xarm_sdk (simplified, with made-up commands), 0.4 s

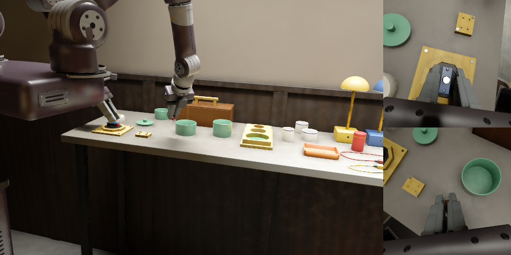R 487 -186 92, 34 42 -84, 79 -62 1, 9. L 448 50 51, 15 -55 -82, -96 -27 1, 26. Base. Camera -498 -764 379, 86 43 -28, 46 -89 4
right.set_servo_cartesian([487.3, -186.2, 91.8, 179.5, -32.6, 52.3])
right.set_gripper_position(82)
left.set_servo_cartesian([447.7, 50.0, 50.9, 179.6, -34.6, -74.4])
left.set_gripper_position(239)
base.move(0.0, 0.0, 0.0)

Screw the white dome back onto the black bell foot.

right.set_servo_cartesian([487.2, -186.2, 91.8, 179.5, -32.6, 52.3])
right.set_gripper_position(4)
left.set_servo_cartesian([449.8, 51.9, 67.8, 179.2, -34.1, -73.4])
base.move(0.0, 0.2, 0.0)
